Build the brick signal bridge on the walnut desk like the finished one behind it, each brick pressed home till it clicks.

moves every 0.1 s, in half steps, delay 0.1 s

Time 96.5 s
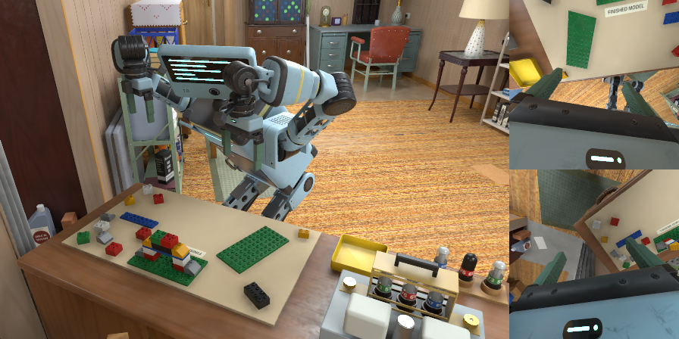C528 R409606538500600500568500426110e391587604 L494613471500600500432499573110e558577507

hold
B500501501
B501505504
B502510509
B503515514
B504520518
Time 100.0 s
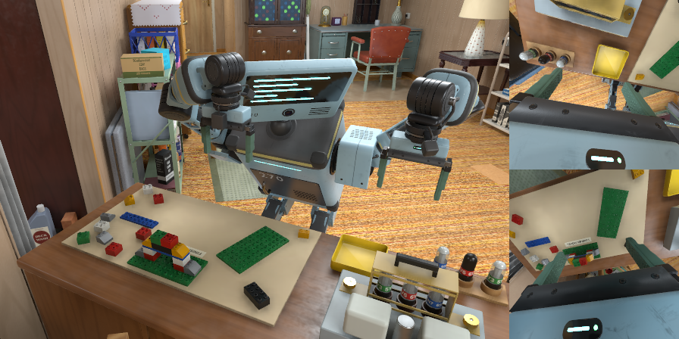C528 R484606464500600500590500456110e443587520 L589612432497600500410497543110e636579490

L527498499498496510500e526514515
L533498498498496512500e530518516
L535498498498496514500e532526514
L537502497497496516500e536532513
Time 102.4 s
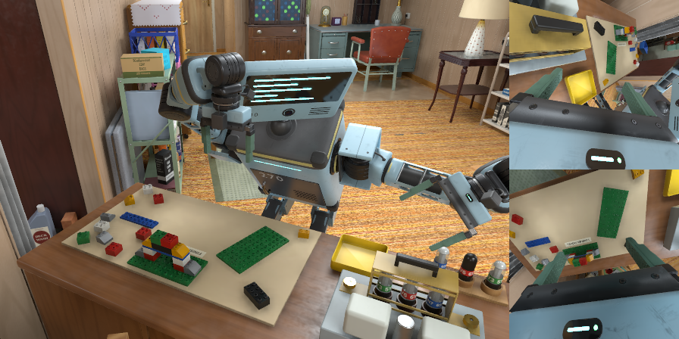C528 R484606464500600500590500456110e443587519 L588625419421561509459437566110e651640469

L390468478485522516500e423506433
L392472470485518518500
L390478468487516518500
L385488473485518516500
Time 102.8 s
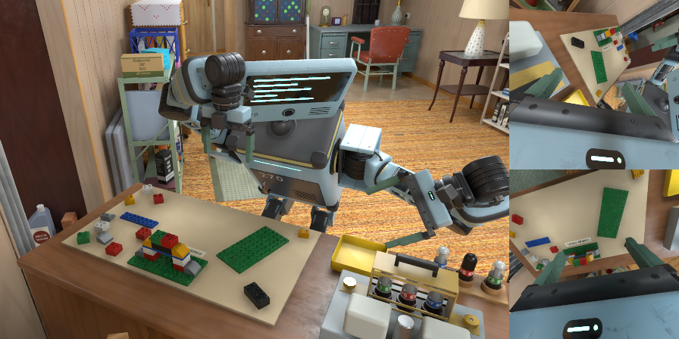C528 R484606464500600500590500456110e443587519 L565618415417553518480442579110e634642454

L375510481479526506500e407492455
L375534492470534495500e411480464
L392546503466536486500e421472474
L411550508466536484500e434468482
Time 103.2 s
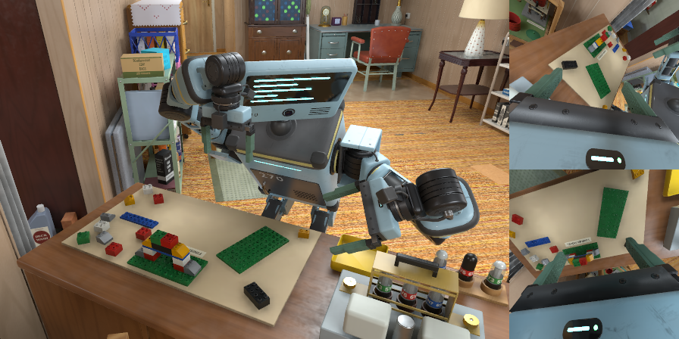C528 R484606464500600500590500456110e444587519 L538618410418551527499453588110e614640444

L423548510466536484500e439466487
L433546508467536482500e441464491
L439540509467536482500e438460493
L450538509469536480500e445460500
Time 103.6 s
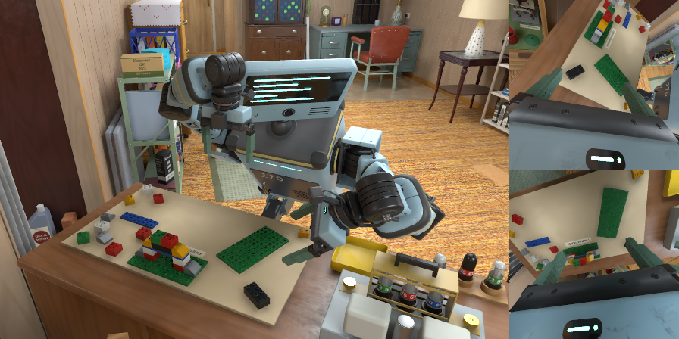C528 R484606464500600500590500456110e444587519 L517630412436570533524478594110e599632441

L458534507471534481500e449458503
L465530502471532481500e448464505
L472526499471530481500e450462505
L478520498473530481500e459462511
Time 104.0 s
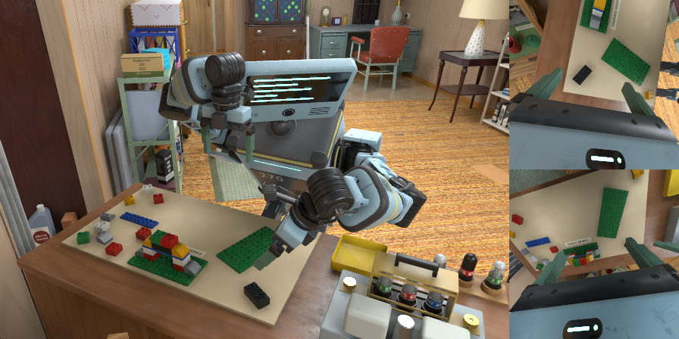C528 R484606464500600500590500456110e443587519 L508636414454583530544492589110e587624441

L484516497475528481500e463468512
Re498500502 L489512496477526484500e463468512
L491510492481524482500e463470514
L496504491481522482500e469468515
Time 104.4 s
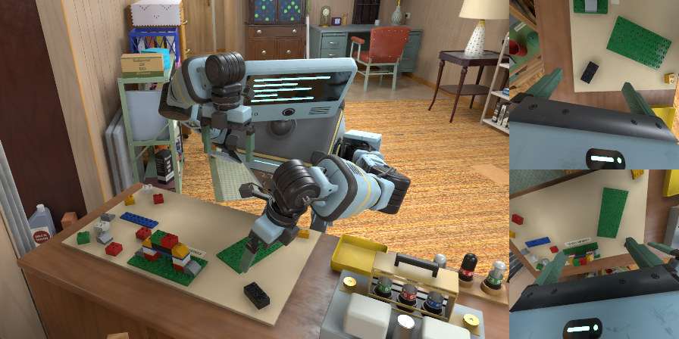C528 R484606464500600500590500456110e443587520 L504641413475595520565502576110e578616443

L497500491482520485500e473474513
L500498490484516487500e477476512
L502498490486514487500e480480511
L502494490488514488500e481482513
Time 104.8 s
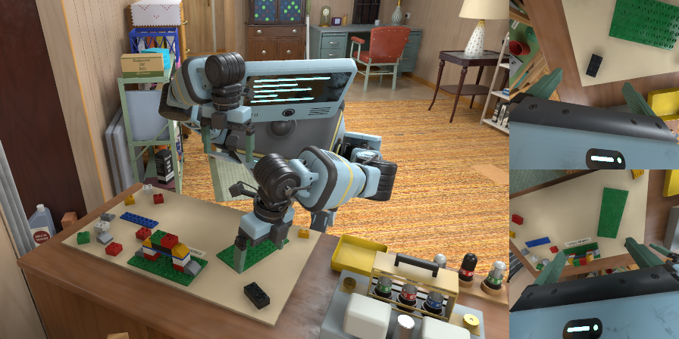C528 R484606464500600500590500456110e443587519 L503642411489599510576502565110e571610446

L501496492490512490500e484486509
L503494494491508492500e489486506
L503496496493506493500
L501496496495504495500
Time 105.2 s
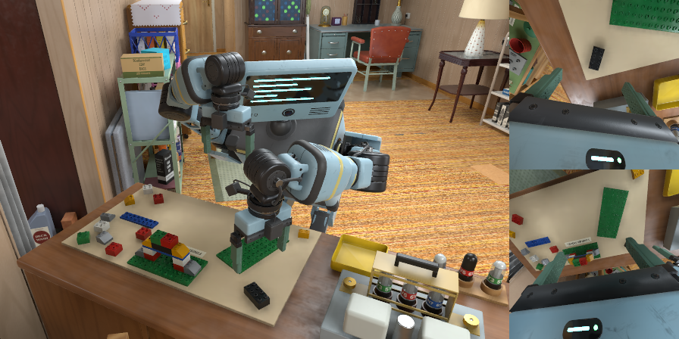C528 R484606464500600500590500456110e443587519 L504640409497600502581501558110e568607448

L501498496496504497500
hold
hold
R480508500500510500460 L500524502500500500460
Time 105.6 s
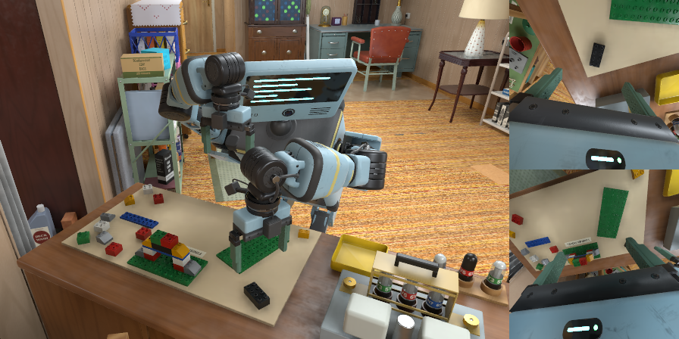C528 R484606464500600500590500456110e443587519 L504640408500600500583501556110e567606449

R457518500500522500460 L500552502500500500460
R429532499500536500460 L500584498500498498460e523532484
R407540499500548500460 L500600500500500498460e520540481
R396546501500552500471 L500582500502500500472e517538485
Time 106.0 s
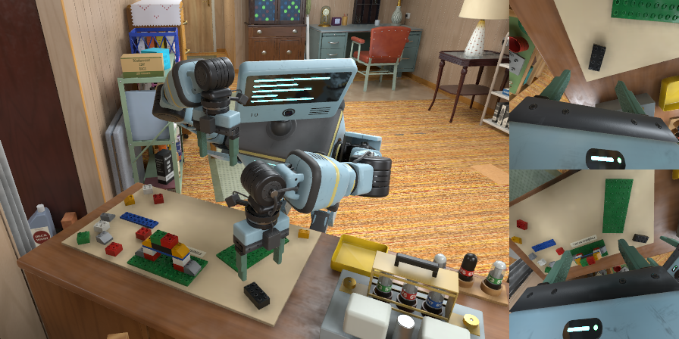C528 R475610464500600500582500442077e436589522 L504650408500600499583500556076e570610446

R396548503500552500500 L500552502e510524490
R396548501500554500500 L500524500e507508497
R396548501500554500500
R396552501500552500500
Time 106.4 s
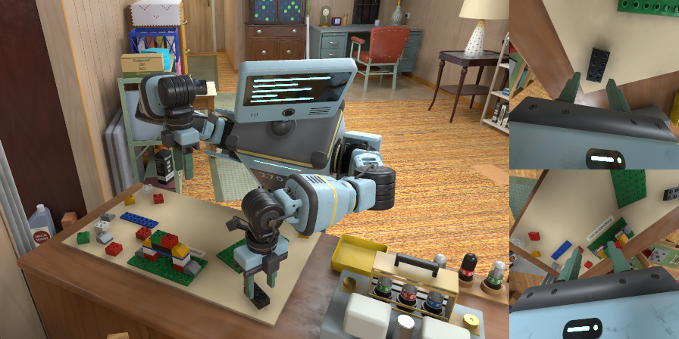C528 R452620465500600500552500415048e422595529 L504663408500600500583500556048e573616444

R398554500500552500500 L500502500
R398554500500552500500
R398556500500552500500e469522527
R400560500500552500500e471526525
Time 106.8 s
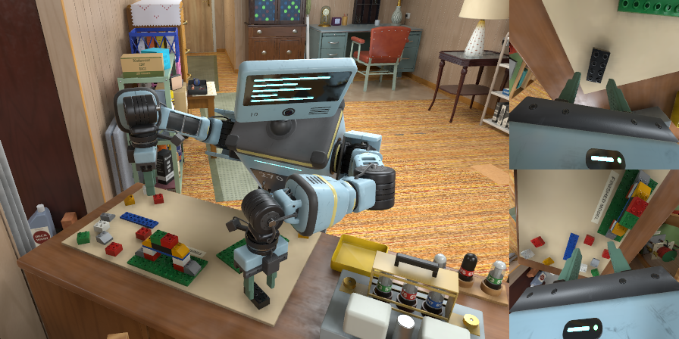C528 R429632465501600500514500401048e412602536 L504663408500600500583500556048e573616444

R402560501500550502500e474530520
R404566501500548502500
R409570500500546500500
R421574500500540500500
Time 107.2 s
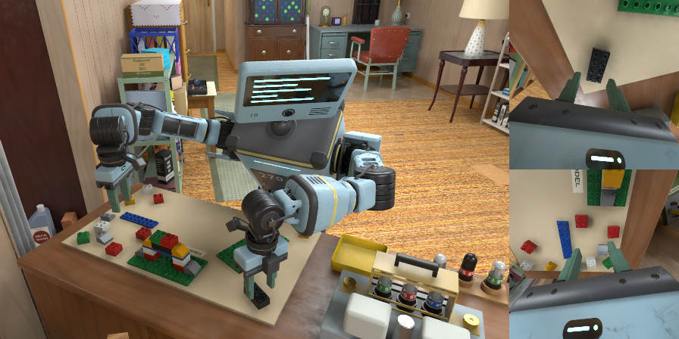C528 R410644465500600500481500402048e406609540 L504663408500600500583500556048e573616444

R437574501500532500500
R461562501500520502500 L500500500
R486544499500508502500
R498520500
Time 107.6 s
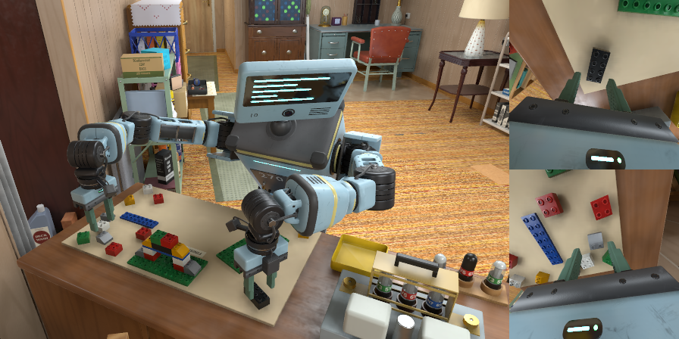C528 R393662466500600500453500412048e402616541 L504663408500600500583500556048e573616444

R500506500
hold
hold
R498520500
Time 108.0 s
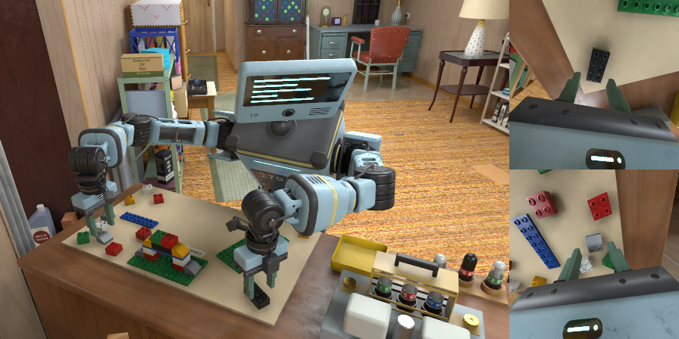C528 R393664466500600500453500412048e402618542 L504663408500600500583500556048e573616444

R498538500498500498500
R498538500
R500524500500500500460
R500512500500500500460
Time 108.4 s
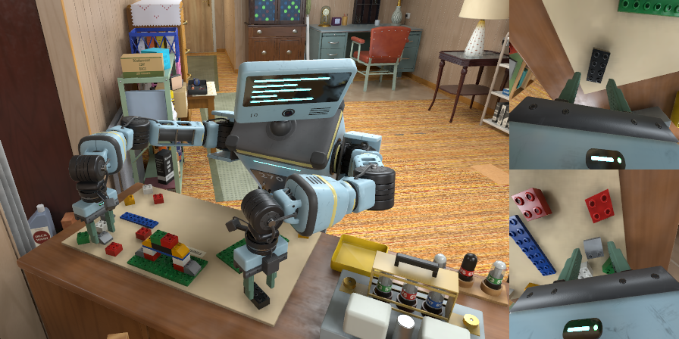C528 R392671466501600500453500412048e401621542 L504663408500600500583500556048e573616444

R500504500500500500460
R500500500500500500468
R500496500
R500478500
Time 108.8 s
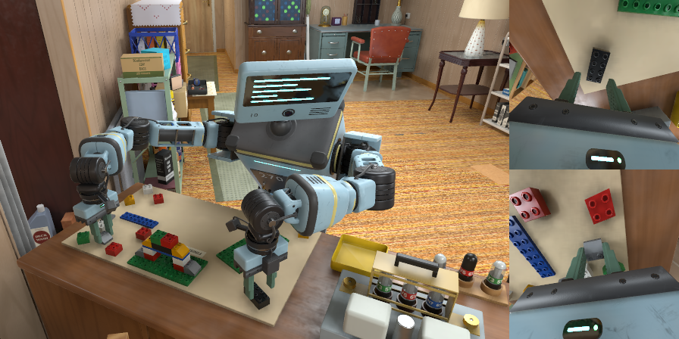C528 R393672466500600500453500412030e401621542 L504663408500600500583500556048e573616444

R504454499500502500500e509474497
R521428494500512500500e516458491
R545412488500526500500
R572420485502542500500
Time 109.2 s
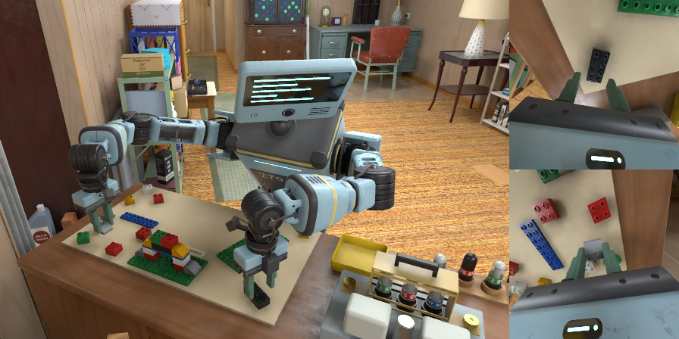C528 R394662465501600500449500414030e403616541 L504663408500600500583500556048e573616444

R591440480502554500500
R602458476500560500500
R606468475500562500500
R609476473500564500500
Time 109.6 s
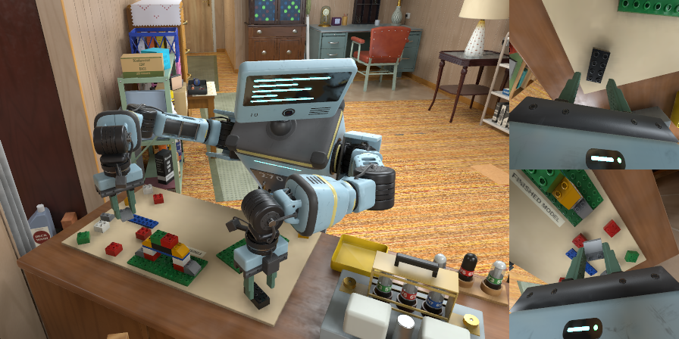C528 R413648460500600500421500439030e409608536 L504663408500600500583500556048e573616444

R609484473500564500500e543470465
R609490473500564500500
R608494475500566498500
R609500473500566498500
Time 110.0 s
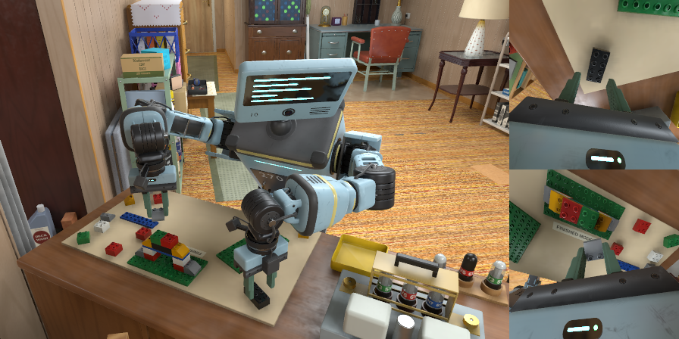C528 R440644454500600500401500488030e418602528 L504663408500600500583500556048e573616444

R609506473500566500500
R609514473500566500500
R608520475500564500500
R604532474500562500500e559512456
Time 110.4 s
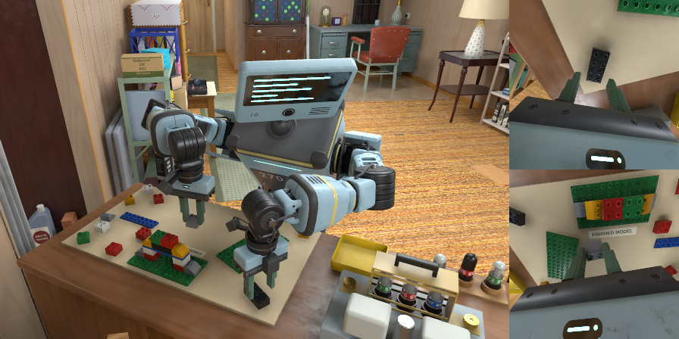C528 R464646448500600500407500537030e430599519 L504663408500600500583500556048e573616444

R598546477500558500500
R577566481500546500500
R551578489500532500500
R523568494498516498500
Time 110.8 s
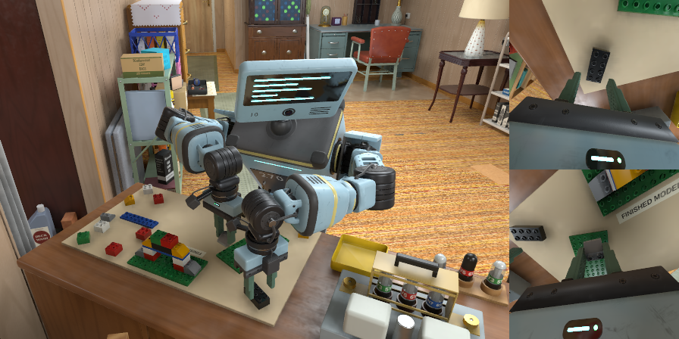C528 R483658443499600500428499569030e443602510 L504663408500600500583500556048e573616444

R506546499
R500522502
R500508500
hold
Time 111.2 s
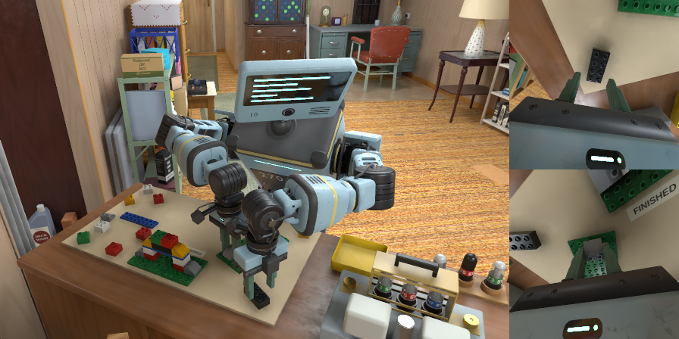C528 R485666443501600500431501572030e443607508 L504663408500600500583500556048e573616444

hold
R500504498502500502500
R503510496
R502514498
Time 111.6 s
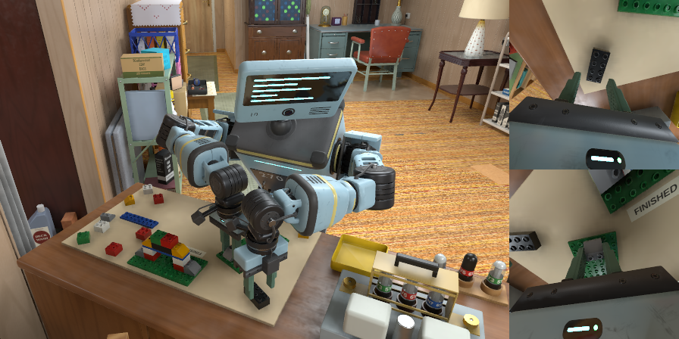C528 R485667442500600500431500572030e443607507 L504663408500600500583500556048e573616444

R500512500
R500508500
R502504500
R502504498
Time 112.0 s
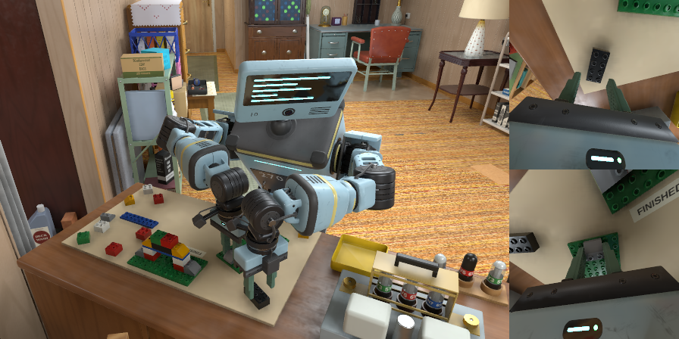C528 R485669442499600500431500572030e444608507 L504663409500600500583500556048e573616444

R503506496
R498504498
R496506499
R496516499
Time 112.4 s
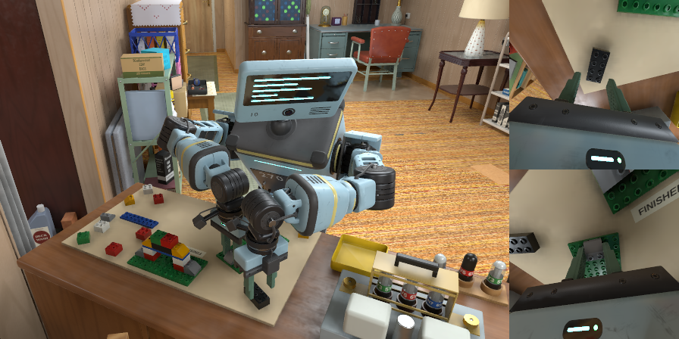C528 R485669442500600500431500572030e444609506 L504663408500600500583500556048e573616444

R498524502
R498524502
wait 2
R498510500
R500502500500500500518
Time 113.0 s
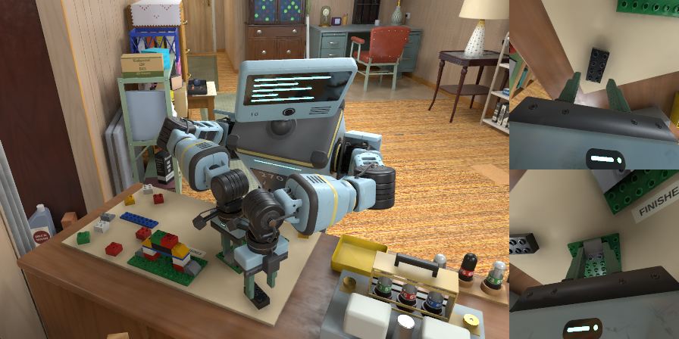C528 R485670442499600499431500572030e443609506 L504663409500600500583500556048e573616444

R500500500
hold
R500498502
R500494500
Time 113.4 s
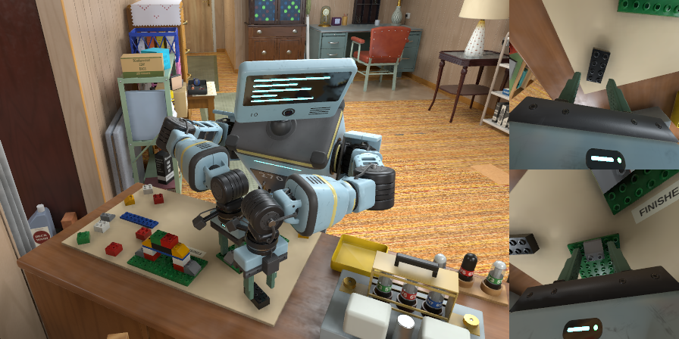C528 R485670442499600499431500572048e443609506 L504663408500600500583500556048e573616444

R500476500
R496454501500496500500
R473432503500480500500
R444420506500462500500
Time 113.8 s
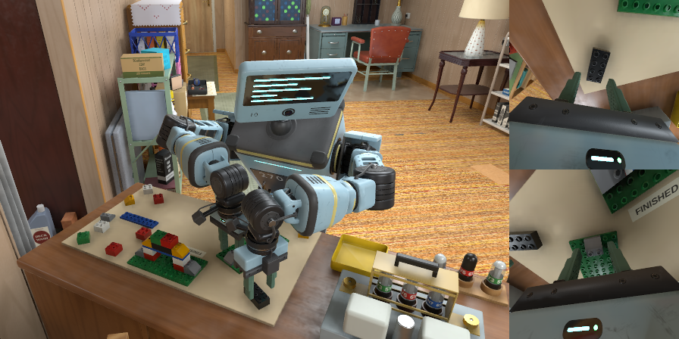C528 R485665442500600499430500571048e444607507 L504663408500600500583500556048e573616444

R421430510500446500500
R406450512502434500500
R400466512502428500500e452496532
R398478514500428500500
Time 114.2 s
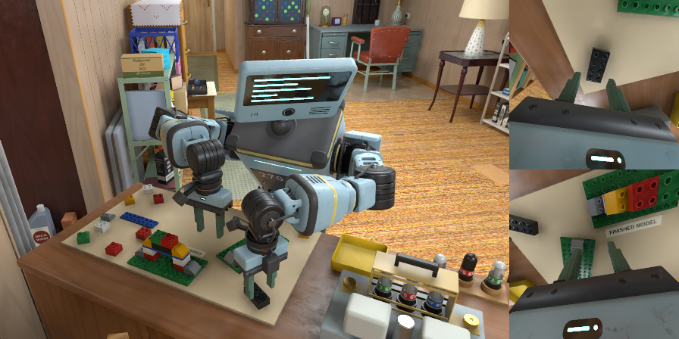C528 R469650444500600500408500540048e435603513 L504663408500600500583500556048e573616444

R398484514500426500500
R398492514500424500500
R396500514500424500500
R396504514500426500500
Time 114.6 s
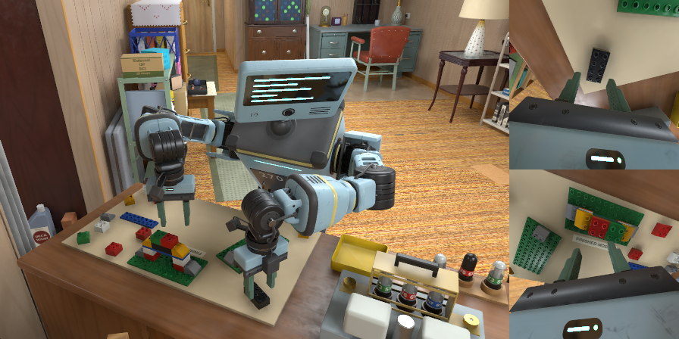C528 R447646447500600500401500485048e424605520 L504663408500600500583500556048e573616444

R398510512500426500500
R398518512500426500500
R400530512500426502500
R404540513500430502500
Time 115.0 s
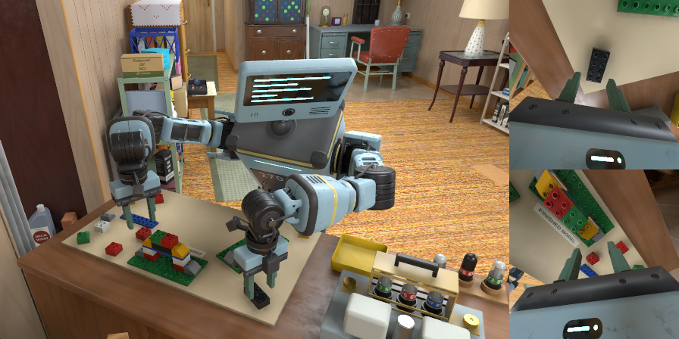C528 R427648450501600500420500440048e416610526 L504663408500600500583500556048e573616444

R417554511500440500500e475530516
R433564508500452500500e479528516
R460558505500470500500
R486542501500486500500
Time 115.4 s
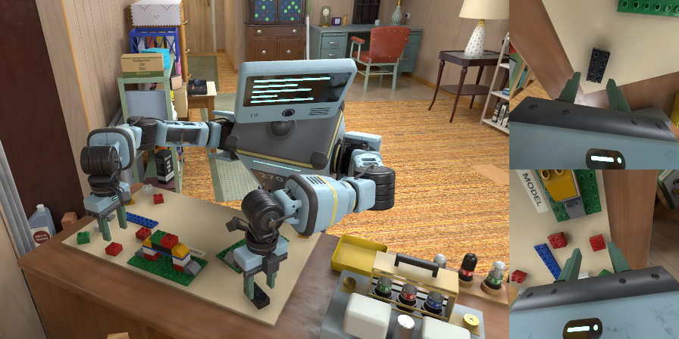C528 R406660453500600500460500408048e410616529 L504663408500600500583500556048e573616444

R498522500
R500508500
hold
hold
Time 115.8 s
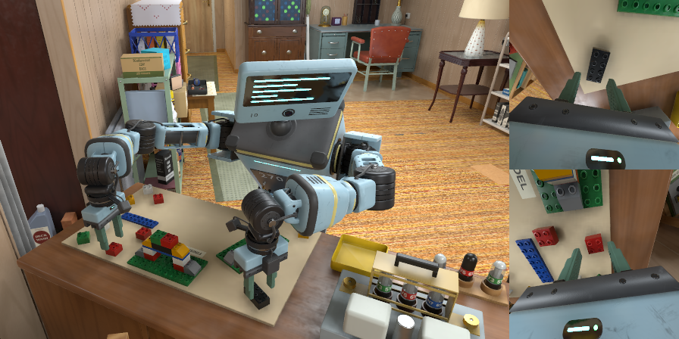C528 R404666453500600500466500406048e409619530 L504663408500600500583500556048e573616444

R500514498
R498530498
R498530498
R500520498500500500460
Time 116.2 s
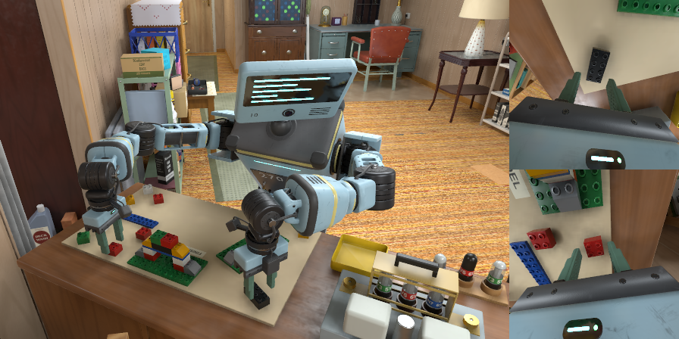C528 R403670453500600500466500406048e409621530 L504663408500600500583500556048e573616444

R502510500500500500460
R500504500500500500460
R500500500500500500469
R500496500
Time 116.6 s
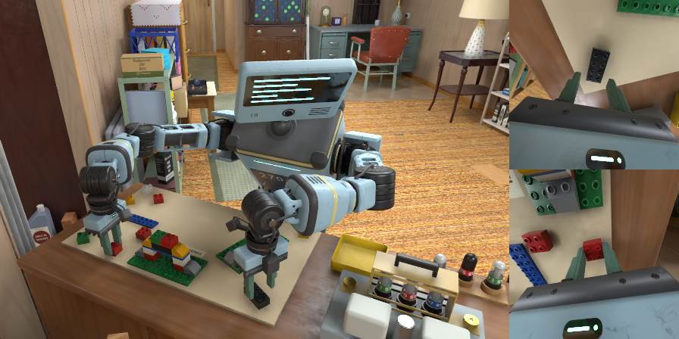C528 R403672453500600500466500406030e408622530 L504663408500600500583500556048e573616444

R500476500
R502450500
R508416499500498502500
R523396498500492502500
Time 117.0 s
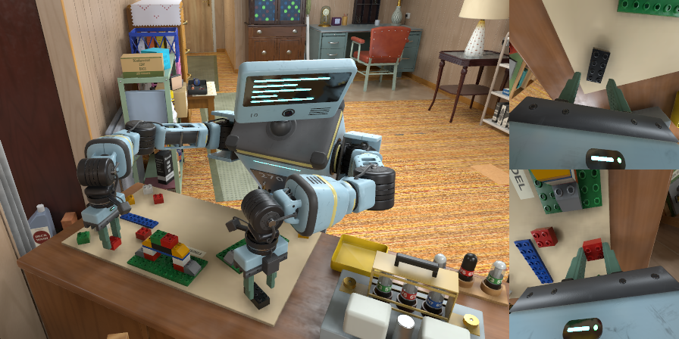C528 R404664453500600500466500406030e409620530 L504663408500600500583500556048e573616444

R558408496500480500500
R592436496500468500500
R613460496500458500500
R620476497502456500500e525478484
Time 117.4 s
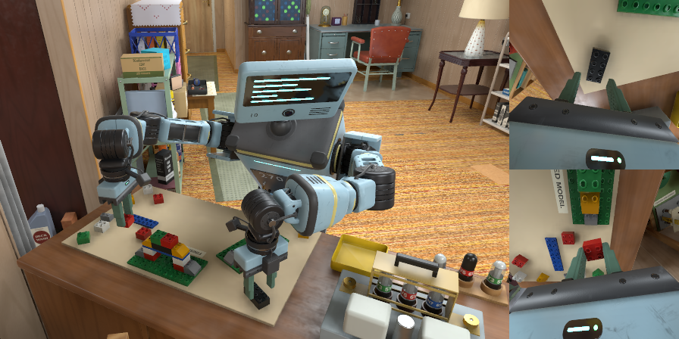C528 R416648452500600500480500402030e414611527 L504663408500600500583500556048e573616444

R625492496502456498500e530480479
R623500496500456498500e532490471
R621508495500456500500
R623514496500456500500
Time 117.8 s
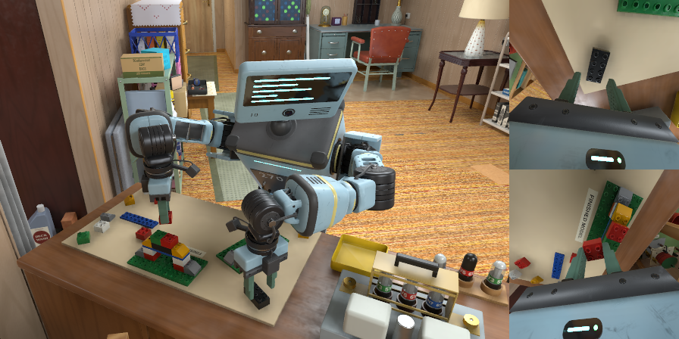C528 R442645451500600500513500401030e420607523 L504663408500600500583500556048e573616444

R623520496500456498500
R621524495500458498500
R619534495500458500500
R615544494500458500500e556512461
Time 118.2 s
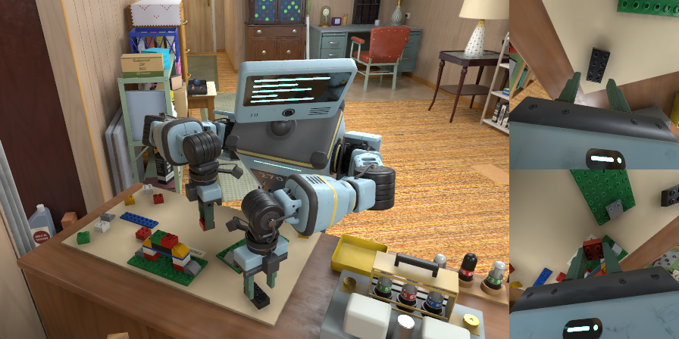C528 R473650450499600500549501413030e430609514 L504663408500600500583500556048e573616444

R598556495500464498500
R578566498500472498500
R543560498500484498500
R514546499
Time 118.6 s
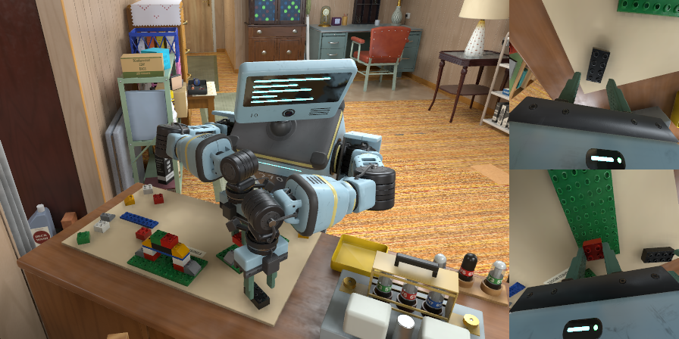C528 R492662449499600501569501428030e440613506 L504663408500600500583500556048e573616444

R502524500
R498508500
hold
hold
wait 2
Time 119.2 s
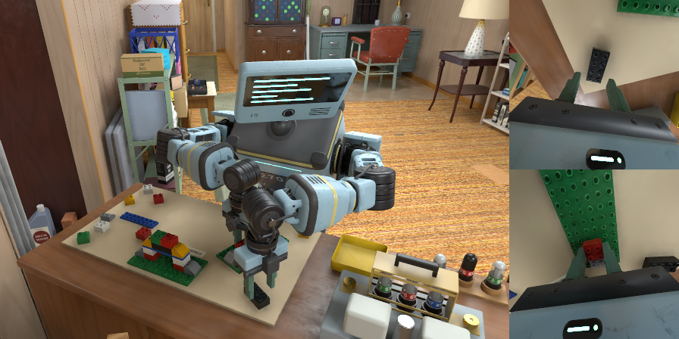C528 R493667449500600501569500428030e441617505 L504663408500600500583500556048e573616444

R495502495
R490508490
R492512490
R495514493
R498510498
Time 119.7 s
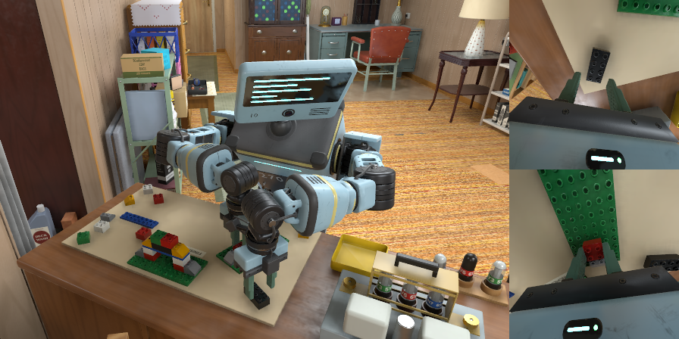C528 R491668447500600501569500428030e440618505 L504663408500600500583500556048e573616444

R496506499
R498504502
R499504504
R501504504
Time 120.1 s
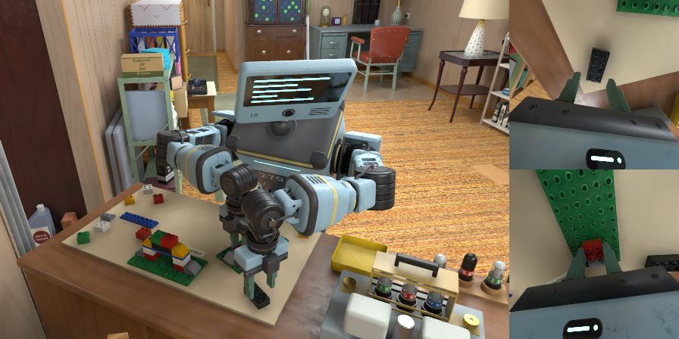C528 R491670447500600501569500428030e440618505 L504663408500600500583500556048e573616444

R504506501
R502514500
R500524500
R500524500500500500500
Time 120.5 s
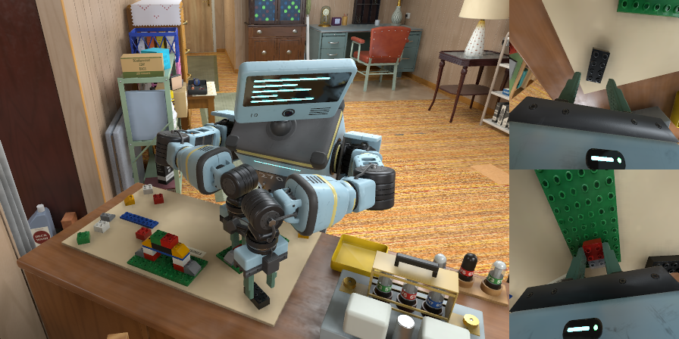C528 R491670447500600500569500428030e440618505 L504663409500600500583500556048e573616444

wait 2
R500510500
R500502500500500500518
R500500500
hold
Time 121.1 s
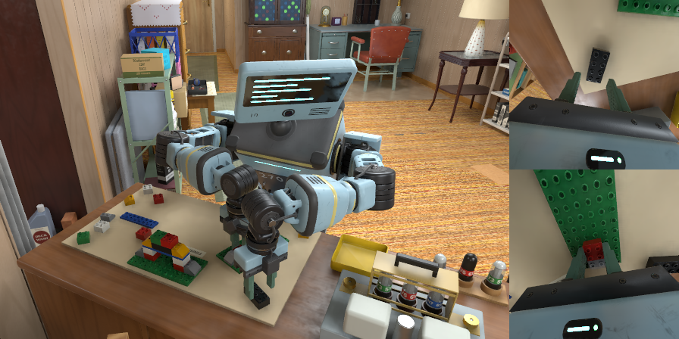C528 R491670447500600500569500428031e440619505 L504663408500600500583500556048e573616444

hold
R500496500
R498478500
R491460503500506500500
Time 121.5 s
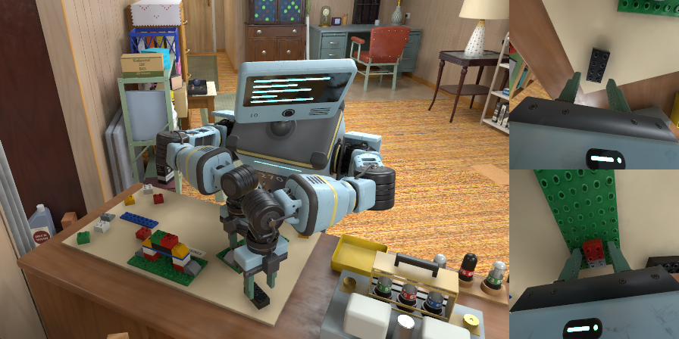C528 R491670447500600500569500428048e440619505 L504663408500600500583500556048e573616444

R461454511500528500500
R429460522500552500500
R410470526500564500500e437476545
R405480530500568500500e436476551
